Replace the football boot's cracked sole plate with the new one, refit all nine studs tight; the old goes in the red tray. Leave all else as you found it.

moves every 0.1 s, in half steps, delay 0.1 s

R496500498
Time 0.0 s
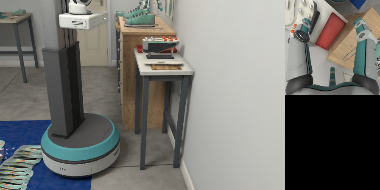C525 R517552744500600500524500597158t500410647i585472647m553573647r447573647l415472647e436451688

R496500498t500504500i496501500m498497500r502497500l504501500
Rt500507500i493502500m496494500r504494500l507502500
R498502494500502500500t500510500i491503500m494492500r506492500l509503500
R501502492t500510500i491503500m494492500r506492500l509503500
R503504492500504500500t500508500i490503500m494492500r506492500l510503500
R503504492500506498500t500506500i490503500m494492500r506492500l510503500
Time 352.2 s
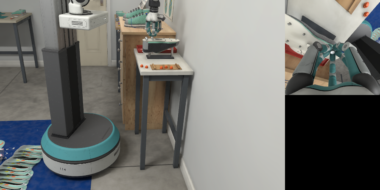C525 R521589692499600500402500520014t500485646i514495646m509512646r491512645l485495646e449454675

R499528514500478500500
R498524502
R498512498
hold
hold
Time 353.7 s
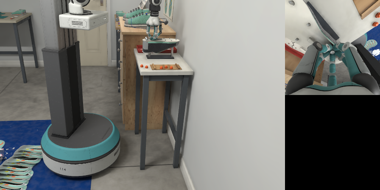C525 R522596696500600500400500499014t500485646i514495646m509512646r491512645l485494646e453458678

R496502498t500509495i491502495m493492494r506492495l510503494
R496504498500506500500t500512493i486503492m491488491r508488492l515505491
R496504498500542500500t500513493m491487491r509488492
R496502498500582500500i486504492l516504491
R496502498500600500500m490488491r508487492
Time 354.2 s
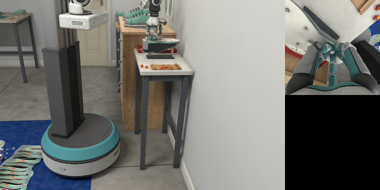C525 R522597696500600500402500521013t500485645i513494645m509511645r492513645l485496645e454458678

R496502498500602500500
R496502498500602500500i487506492m489489491r506486491l516502491
R496500498500602500500
R498500498500602500500
R498500498500602500500
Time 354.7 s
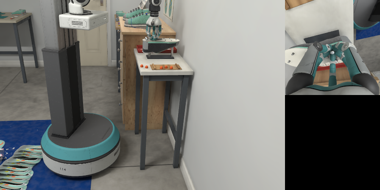C525 R522597696500600500471500596013t500485646i513495645m509511645r492513646l485495645e453458678

R498500498500602500500
R498500498500602500500
R498500498500602500500
R498500498500602500500
R498498498502602500500
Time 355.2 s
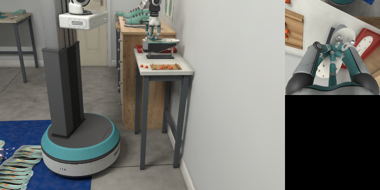C525 R522597696500600500554500584013t500485646i513495645m509511645r492513646l485495645e454458678

R498498498502602498500
R498498498500602500500
R498498498500602500500i488506492m489489491r506485491l516502491
R498498496500602500500
R496498496500602500500
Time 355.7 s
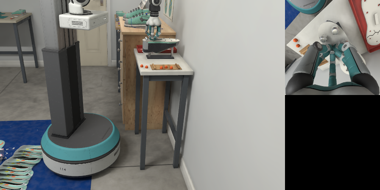C525 R522597696500600500600500493013t500485646i513495645m508511645r492512645l485495645e453458678

R496498496500604500500
R496498496500604498500
R496498496500602498500
R496498496500602500500
R496498496502602500500
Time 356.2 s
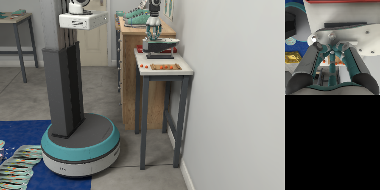C525 R522597696500600500559500419013t500485646i514496645m508511645r491512645l486494645e453458678

R496500498500602500500i487504492l515504491
R496500498500602500500
R496498498500602500500
R496498498500602500500t500513492i488503493
R496500498500602500500
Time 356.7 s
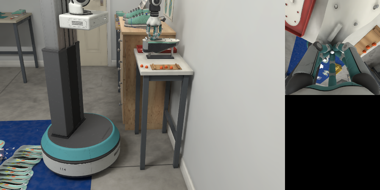C525 R522597696500600500458500409013t500485646i513496645m508511645r491512645l486494645e453458678

R496500498500602500500
R496498498500592500500t500509495i491502495m493492494r505490494l511503494
R496492498500556500500t500503499i497501499m498498499r502497499l503501499
R496488498500508500500t500499500i501500500m500501500r500501500l499500500
R496490498500454500500m501501500
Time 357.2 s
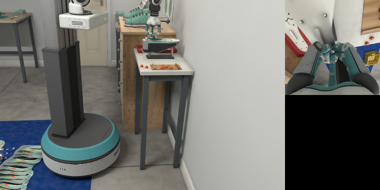C525 R522596696500600500413500452011t500486645i512496645m507511645r491511645l487495645e453458677

R498496498500416500500
R498498498500400500500m502502501r499501501
R498500498500398500500t500499501i502499501r499501501l499500501
R496502498500398500500t500498501i502499501m502502501r499502501
R496500500500398500500l499500501
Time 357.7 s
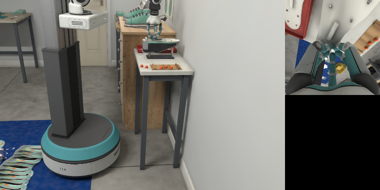C525 R522595696500600500475500403016t500484646i515495645m509513646r490513646l484494646e452457677

R496500500500398500500i502499501r499501500
R498500498502398500500
R498500498502398500500
R498500498500398500500
R496500498500398498500
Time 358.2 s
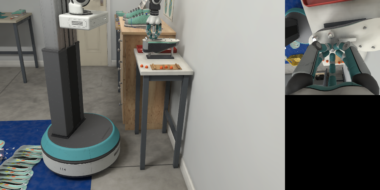C525 R522595696500600500566500425019t500482647i517494646m510514646r490514646l483494647e452457677

R496502498500398500500
R498500498500398500500
R498500498500398500500
R498500498500398500500
R496500498500398500500
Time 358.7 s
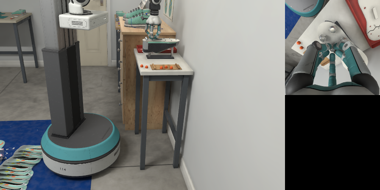C525 R522595696500600500599500511019t500482647i517494646m510514646r489514646l483494647e452457677

R496500498500398500500
R496500498500398500500
R498502498500398500500
R498502498500398500500
R498500498500398500500
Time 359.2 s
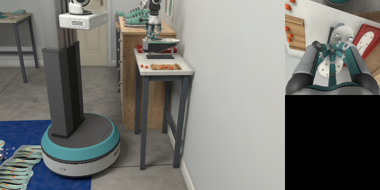C525 R522595696500600500547500588019t500482647i517494646m510514646r489514646l483494647e452457677

R496500500500398500500
R496500500500398500500
R496500498500398500500
R498500498502398500500
R498500498502398500500
